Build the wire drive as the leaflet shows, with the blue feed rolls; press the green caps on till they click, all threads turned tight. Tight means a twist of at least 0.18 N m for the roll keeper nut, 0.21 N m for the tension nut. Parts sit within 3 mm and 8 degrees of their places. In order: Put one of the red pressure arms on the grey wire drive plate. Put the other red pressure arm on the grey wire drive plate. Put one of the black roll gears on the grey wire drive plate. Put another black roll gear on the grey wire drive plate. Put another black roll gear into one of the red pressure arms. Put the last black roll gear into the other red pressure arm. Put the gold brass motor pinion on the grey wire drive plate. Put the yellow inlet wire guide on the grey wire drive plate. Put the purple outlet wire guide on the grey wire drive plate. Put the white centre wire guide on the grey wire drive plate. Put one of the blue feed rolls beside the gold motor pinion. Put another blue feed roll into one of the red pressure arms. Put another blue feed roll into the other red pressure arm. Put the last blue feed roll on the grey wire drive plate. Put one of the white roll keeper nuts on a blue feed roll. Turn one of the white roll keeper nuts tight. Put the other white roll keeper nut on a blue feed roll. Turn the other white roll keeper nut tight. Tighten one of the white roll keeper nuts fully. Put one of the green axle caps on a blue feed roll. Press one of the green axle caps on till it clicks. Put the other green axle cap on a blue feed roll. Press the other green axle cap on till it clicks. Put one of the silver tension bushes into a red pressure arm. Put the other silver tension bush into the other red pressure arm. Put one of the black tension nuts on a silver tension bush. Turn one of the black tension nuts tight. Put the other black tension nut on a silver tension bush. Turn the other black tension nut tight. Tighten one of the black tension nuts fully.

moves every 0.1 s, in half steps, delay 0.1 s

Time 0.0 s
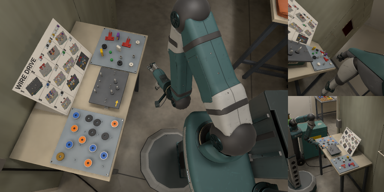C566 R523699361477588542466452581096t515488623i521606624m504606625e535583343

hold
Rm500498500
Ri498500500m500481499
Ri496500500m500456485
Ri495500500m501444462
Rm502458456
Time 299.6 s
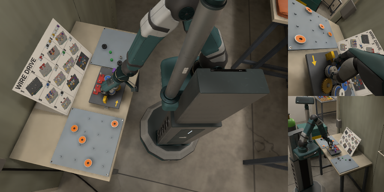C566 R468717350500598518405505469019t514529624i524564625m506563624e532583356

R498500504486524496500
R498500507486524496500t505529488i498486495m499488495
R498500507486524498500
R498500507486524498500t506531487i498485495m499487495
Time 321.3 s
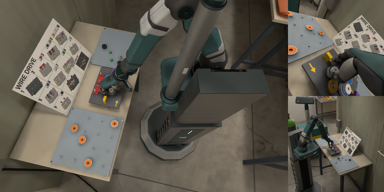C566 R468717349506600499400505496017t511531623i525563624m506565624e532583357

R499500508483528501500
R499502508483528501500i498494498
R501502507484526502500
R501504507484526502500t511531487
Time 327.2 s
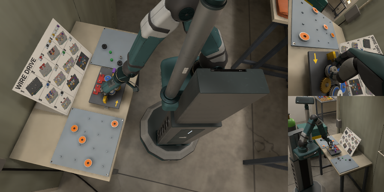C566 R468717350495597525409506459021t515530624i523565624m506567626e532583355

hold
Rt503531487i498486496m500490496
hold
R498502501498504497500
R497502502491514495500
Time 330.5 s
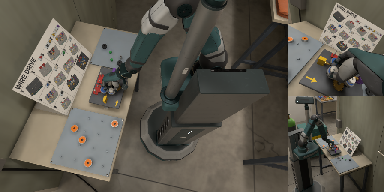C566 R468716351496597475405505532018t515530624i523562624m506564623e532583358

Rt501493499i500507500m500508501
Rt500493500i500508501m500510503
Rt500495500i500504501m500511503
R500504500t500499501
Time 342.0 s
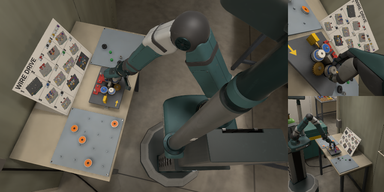C566 R472716367509597524401506516026t515525624i524567626m507566625e535587332

Rt500504500i500494500m500495500
Rt500499500i500493500m500495500
Ri500492499m500500499
Rt500507498i499495498m500496498
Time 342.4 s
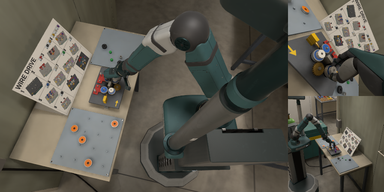C566 R471716367509597524401505516022t515526625i524563626m507563626e535587332

Rt502521494i498490496m499491496
Rt503532489i497484494m499485494
R503502500499502498500t503534487i497481493m499484493
R504502502493510501500
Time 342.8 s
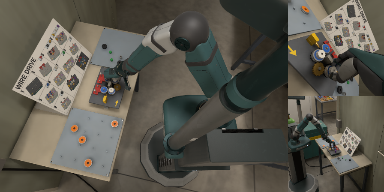C566 R471716367509597524401505516019t516529624i524563626m506561625e535587332

R502502503486520501500
R502502503484524502500
R504502505482526504500
R504502505484526505500
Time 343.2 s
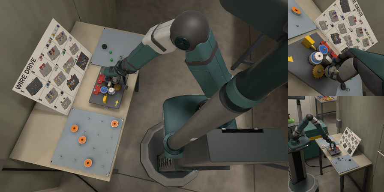C566 R471716367509599513404505529018t514529624i525562626m507562625e535587333

R504502505484526505500
R507502505484528505500t507532487
R507502505485528507500
R507502505485528507500t510532487m499483492
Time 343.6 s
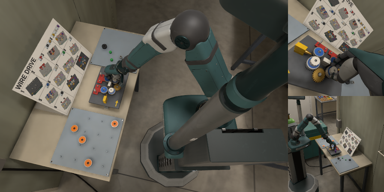C566 R471716367506600500412505547017t511529624i526561626m507562625e535587334

R507502505486528508500i496487494m498482491
R507502505486528508500
R507502505486528508500t512532486
R507502505487526510500
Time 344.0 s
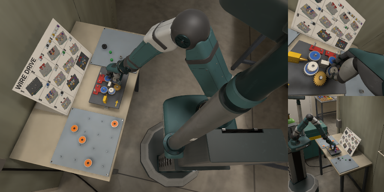C566 R471716367498599489423506563015t510530624i523559625m505562625e536587334

R508502504489526512500
R508502504487526513500
R508504504487524510500
R507504502492516506500t514531487m501483493
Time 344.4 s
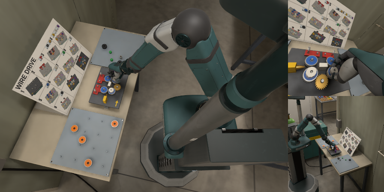C566 R471716367487598482434505575015t509531623i523559625m504563624e536587335

hold
R504504502497504500500t515532486i498485494
hold
hold
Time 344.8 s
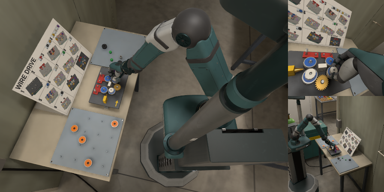C566 R472716368484597481438505578016t511530624i525560625m506563624e536587335

hold
hold
Rt514532486
hold
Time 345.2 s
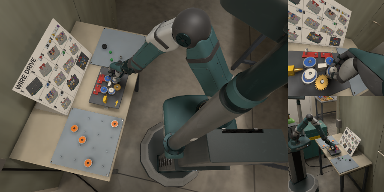C566 R472716368484597481438505578016t512530624i526559625m506563624e536587335

Rt510525491i496488496m499487496
Rt503509498i498496499m500496499
Rt499499500i500501500m500501500
R502504499t499497500i501503500m500503500
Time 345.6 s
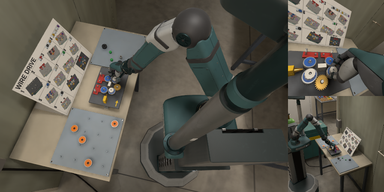C566 R472716368484597481438505578017t513529624i525561626m506562624e536587335

Rt500495499i501505499m500506500
Rt501493499i500510499m500511501
Rt502495500i498509500m500512502
Rt502498501i498505501m500512503
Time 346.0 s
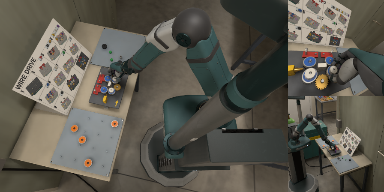C566 R472716368484597481438506578026t513524624i526566625m506566623e536587335

Rm500505502
Rm500502501
hold
Rm501500500
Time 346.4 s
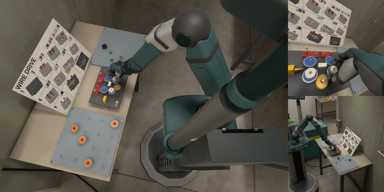C566 R472716368484597480438506579035t515522624i524571626m506574626e536587335

Rm500499500
R500500500500498500500
R499500498506490495500
R498498497512478493500m500499500
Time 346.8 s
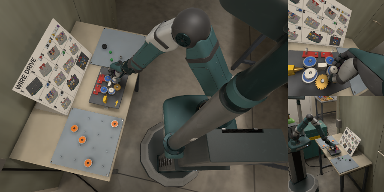C566 R472717368485597481437505578035t515522624i524571626m507573626e536587336

R498498497515472490500m500498500
R498500497517472489500
R498500497515472490500
R498500497515472490500
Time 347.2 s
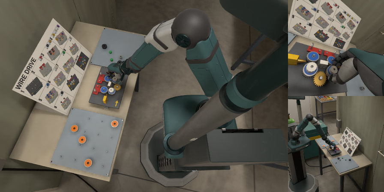C566 R472716368494599489425503566034t515522624i524571626m507572626e536587335

R498500497515472490500
R498500497515472490500
R499500496515472490500
R499502496515472490500
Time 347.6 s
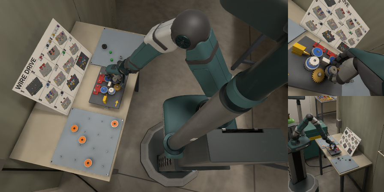C566 R472716368503600503411502546034t515522624i524571626m507571626e536587334

R499502496515472490500
R499502496517470489500
R499504496517470489500i500500499
R501504494515474490500
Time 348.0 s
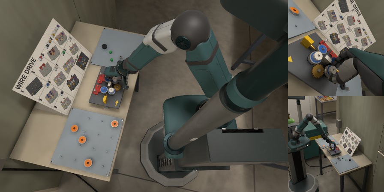C566 R472716368508599515404503528033t515522624i524571626m507571626e535587333

R502504496509484493500
R500504497503494498500
Ri500501501
Ri500502501
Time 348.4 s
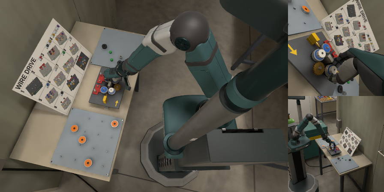C566 R472716367510597524401506516033t515522625i523569624m507571626e535587332

Rt501505500i500499501m500495500
Ri501497501m500494500
Rt500505500m500494500
Rt500505500i500495500m500494500
Rt500505500i500494500m500494500
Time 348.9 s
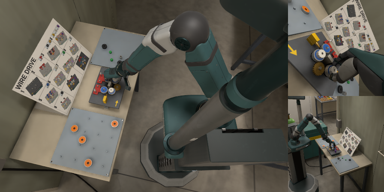C566 R472716367509597524401506516024t515527624i524567626m507566626e535587332

Rt500500499i500493500m500499500
R501502502t500500499i500493499m500500499
Rt500507498i499496499m500495498
Rt502521495i498491497m499489496
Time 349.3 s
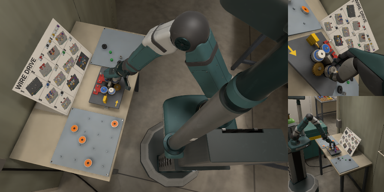C566 R471716367509597524401505516022t515527624i524563626m507564626e535587332

Rt503532489i497485494m499484493
Rt504535486i497482493m499483492
R502502503494508499500i497481492
R504502505487520503500
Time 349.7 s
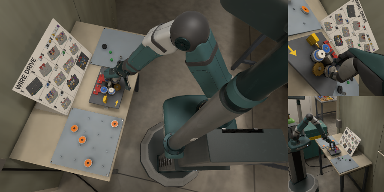C566 R471716367509597524401505516018t515529625i524563626m507561625e535587332

R504502505484524502500
R504502505484524502500
R504502505484526505500
R505502506484528505500
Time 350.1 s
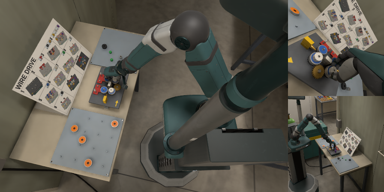C566 R471716367510599513404505529018t513529624i525563626m507562625e535587333

R505502506484528505500t508535485i498488495
R505502506485528507500
R505502506485528507500t510534485m498481491
R505502506486528508500
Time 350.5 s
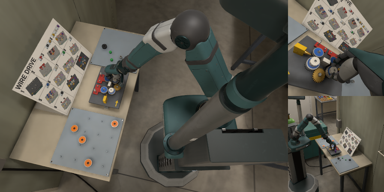C566 R471716367505600499413505549016t510530624i525559624m508563626e535587334

R505502506486526508500t513533486i496488496
R507502505486526508500
R507502505486528511500
R507504505486528511500t515534485m497479490
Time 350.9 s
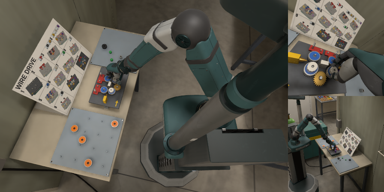C566 R471716367499599490422506562016t509531624i525559625m509564625e536587335

R508504507487526510500
R509504505489524512500m496480491
R508504504493516508500
hold
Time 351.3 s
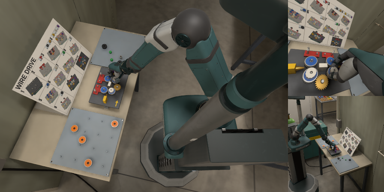C566 R471716368485597481436505577016t513530624i524559625m510564625e536587335

R508504504497504500500
hold
R505504503
Rm499481493
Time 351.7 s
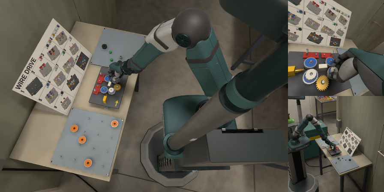C566 R471716368483597481438505578016t514530624i523559625m506563625e536587335

hold
hold
hold
Rt508528489i498490496m500485494
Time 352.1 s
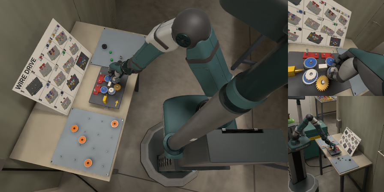C566 R471716368483597481438505578016t514530624i523559625m506563625e536587335

Rt503511497i499496498m500494498
Rt499499500i500501500m500501500
Rt499497500i500502500m499503500
Rt499496500i500504500m499505501
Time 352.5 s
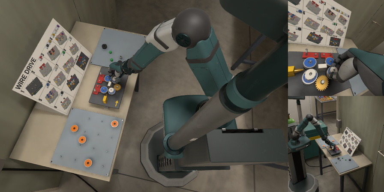C566 R472716368483597481438505578018t515528625i524561625m506563624e536587335

R506504501499500498500t500493500i500510500m499510501
Rt500494500i500511500m500511501
Rt501497500i500506500m500512501
Rt501500500m500508502
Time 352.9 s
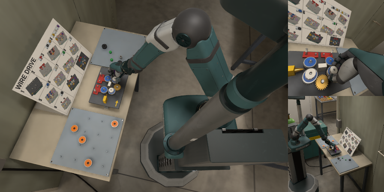C566 R472716368484597481438505578029t514523625i524568625m506567624e536587335

R498500501i500499500m500500501
R498500501t500501500
Rm500498500
hold
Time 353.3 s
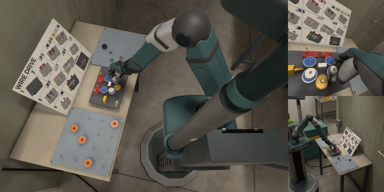C566 R472716368484597480438506579035t515522625i524571625m506573625e536587336

Rm500499500
hold
Rm500499500
R499498498506490495500
R499498498514478492500
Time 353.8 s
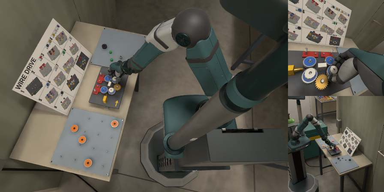C566 R472716368485597481438506578034t515522625i524571625m506571625e536587336

R498500497515472490500
R498500497515472490500
R498498497515472490500
R498498497517472489500
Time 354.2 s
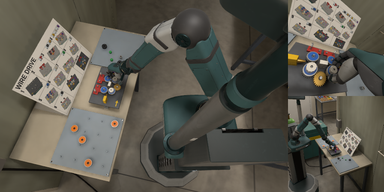C566 R472716368495599490423502564034t515522625i524571625m506571625e536587335

R498500497515472490500
R498500497515472490500
R499500496515472490500
R499500496517472492500
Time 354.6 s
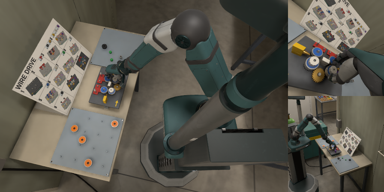C566 R472716368504600503411502546034t515522625i524571625m506571625e536587334

R499502496517470492500
R498502494517470489500
R499502496515472490500
R499504496515474490500
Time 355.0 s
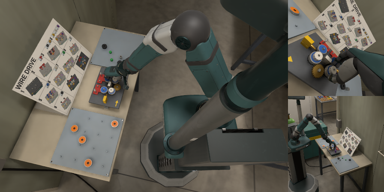C566 R472716367508598517403504526033t515522625i523571625m506571625e535587333

R502504496509482493500
hold
Ri501500500
Rt500505500i501496500m500495500
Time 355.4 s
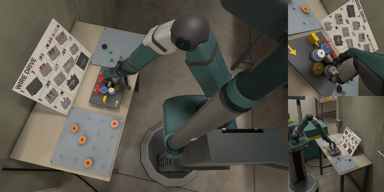C566 R472716367509597524401506516033t515522625i523570625m506571625e535586332

hold
Rt500505500i500496500m500495500
R500500500t500505500i500496500m500495500
Rt500505500i500495500m500495500
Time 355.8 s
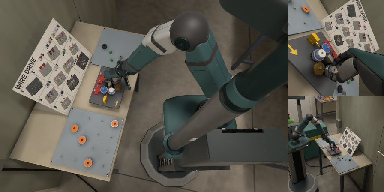C566 R472716367510597524401506516025t515527625i524567625m506566625e535587332

Rt500500499i500495500m500495500
Rt500499500i500495500m500500499
Rt501513496i499495498m500494497
Rt502526492i498490497m499489495
Rt504536485i497484494m499484493
Rt503534486
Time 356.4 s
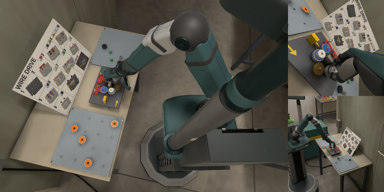C566 R472716367510597524401506516020t516529624i524565626m506563625e535587332

R500502503494510502500i498482493
R501500504487520503500t503532486
R502500506484524502500
R502500506484524502500
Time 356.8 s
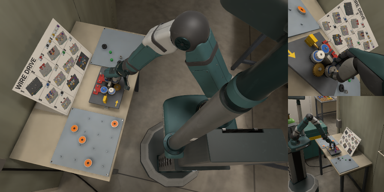C566 R472716367509598520402505521018t515530624i524565626m506563625e535587333

R501500504485524504500
R502500506484526505500
R502500506485528507500
R502500506485526507500t507533486i497488496m499483493
